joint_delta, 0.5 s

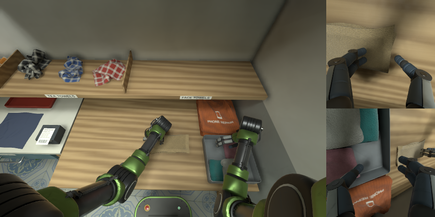R joints 25 0 104 -13 -98 -117, 427 -350 156, 1 44 -90, 1 90 44, 79, tips 0 -48 145, 12 47 146, -12 47 146. L joints -28 15 67 -31 -98 -63, 494 54 46, -1 -8 -100, 1 100 -8, 63, tips 0 41 145, 12 -39 147, -12 -39 147. Torso joints 772. Base. Head 0 54. Camera 106 -2 968, 58 0 -81, 0 -100 0

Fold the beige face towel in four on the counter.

R500500500500500500501t500500500i500500500m500500500 L501509454502532519501t500500500i500500500m500500500 B500500500 E500500
